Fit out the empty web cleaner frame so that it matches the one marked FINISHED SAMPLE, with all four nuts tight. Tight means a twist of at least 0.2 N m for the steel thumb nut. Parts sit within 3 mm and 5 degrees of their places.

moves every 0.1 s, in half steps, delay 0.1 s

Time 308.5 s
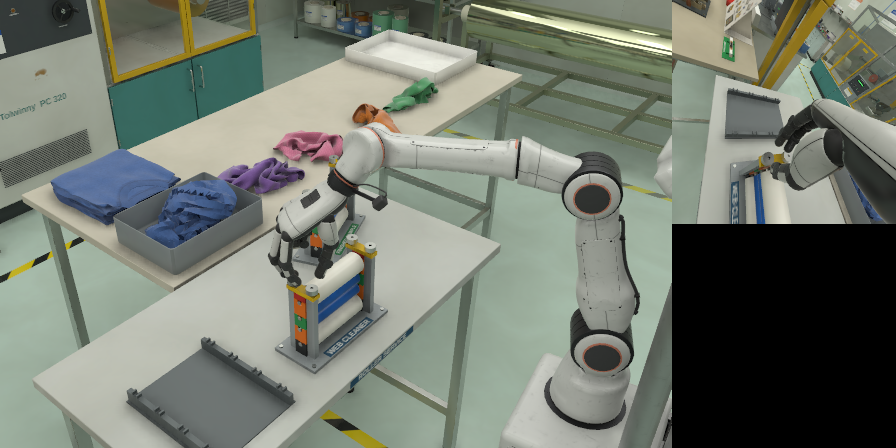C533 R487719541499600501405499468030t521541677i534592678m509592678r486557594l470555585e616661527

R514504493496460499500
R511504497498472500500
R509502498498482500500
hold
hold
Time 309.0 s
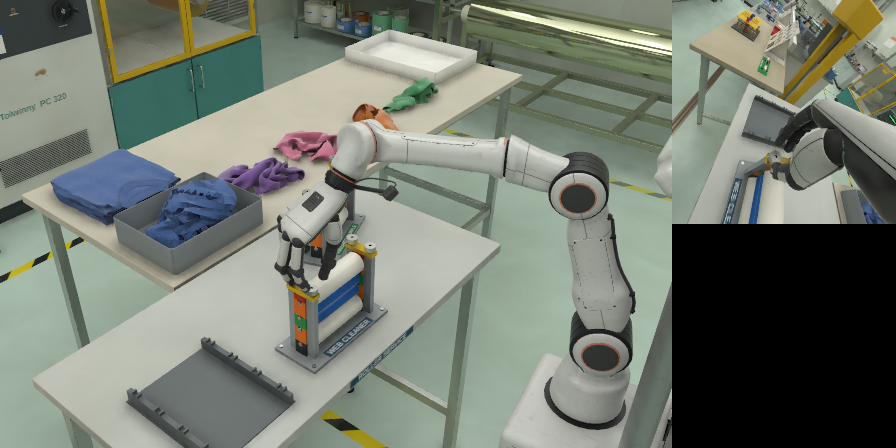C533 R489720540498600500418498442030t521541677i534592678m509592678r486557594l470555585e612662530

hold
R502512499
R502524499
R500528498
R502520499t500503500i500496500m500497500
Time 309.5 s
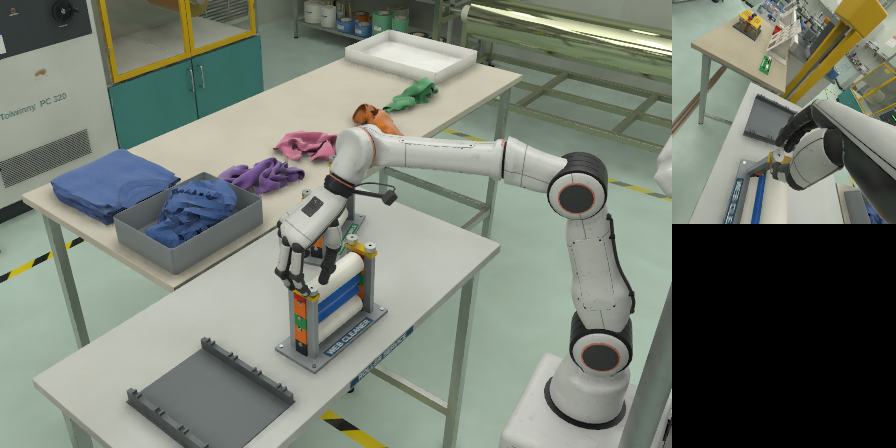C533 R489724540499600499418499443030t521541677i534592678m509592678r486557594l470555585e611662530

R502510499t500505500i500494500m500495500
R502500500500502500500t500505500i500494500m500495500
R502498500500504500500t500505500i500494500m500495500
R504498501500504500500t500504500i500494500m500495500
R504498499500506500500t500499500i499499500m500495500
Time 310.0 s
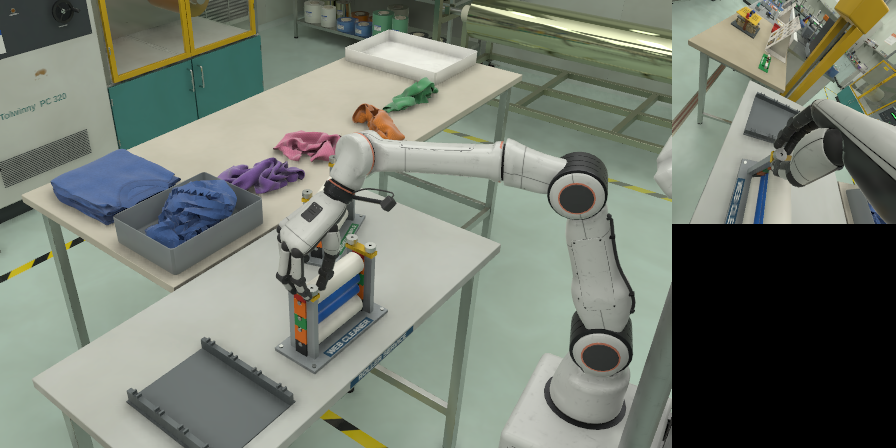C533 R489726539499600499417499444018t521546677i534585679m509586678r486557594l470555585e611662530

R504498501500510500500t500505499i499496499m500498499l500500499
R504500501500524500500t502517495i498491497m500493497r500501497l500501497
R504498501500540500500t503528491i497485495m499488494r500500496l501500496
R504498501502546500500t504530489i497484494m499486493r500500496l501501496
R502498500502548500500t506530489i497484494m499485493r500500496l501501496
